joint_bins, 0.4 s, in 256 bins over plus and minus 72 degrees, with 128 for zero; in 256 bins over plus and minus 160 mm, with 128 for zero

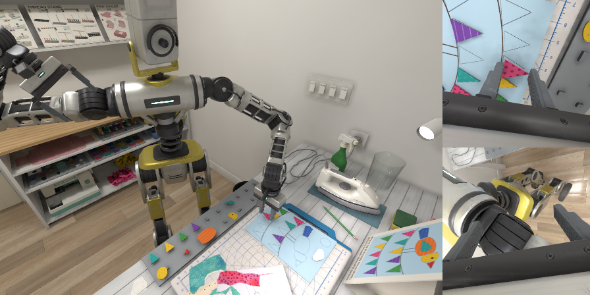R joints 137 96 -72 134 -16 105 -139, 127 -241 1264, -8 55 -83, 48 -71 -52, 110. L joints 16 59 -41 108 55 -81 -28, 347 316 814, -1 0 -100, -90 -44 1, 39. Torso joints 476. Base. Camera 832 -7 1489, -81 24 -54, 29 96 -2

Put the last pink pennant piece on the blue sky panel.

128 128 128 128 128 128 128 255 128 128 128 125 128 130 126 79 128 128 128 128
